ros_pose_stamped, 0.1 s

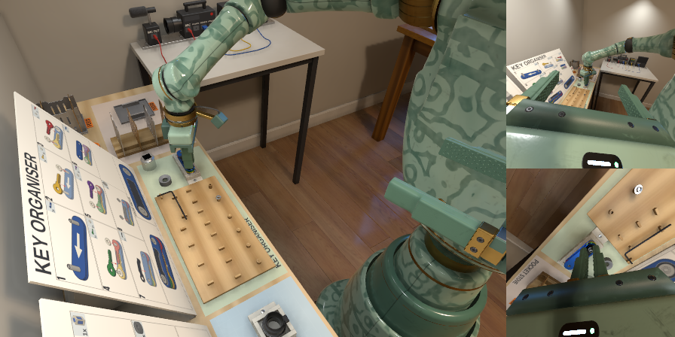R 452 -445 48, 1 0 -100, 48 88 0, 10. L 341 18 354, 21 -97 -7, -97 -21 -12, 110. Base. Camera 613 134 577, -37 -63 -69, -87 50 1
right_pose: {position: {x: 0.4523, y: -0.4453, z: 0.0481}, orientation: {x: 0.247, y: 0.969, z: 0.000, w: 0.003}}
right_gripper: {position: 0.0104}
left_pose: {position: {x: 0.3413, y: 0.0176, z: 0.3545}, orientation: {x: 0.540, y: -0.493, z: 0.558, w: 0.393}}
left_gripper: {position: 0.1100}
base: {forward: 0.0000, left: 0.0000, turn_left: 0.000}

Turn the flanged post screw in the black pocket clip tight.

right_pose: {position: {x: 0.4520, y: -0.4447, z: 0.0484}, orientation: {x: 0.012, y: 1.000, z: 0.000, w: 0.003}}
left_pose: {position: {x: 0.3411, y: 0.0175, z: 0.3544}, orientation: {x: 0.540, y: -0.493, z: 0.558, w: 0.393}}
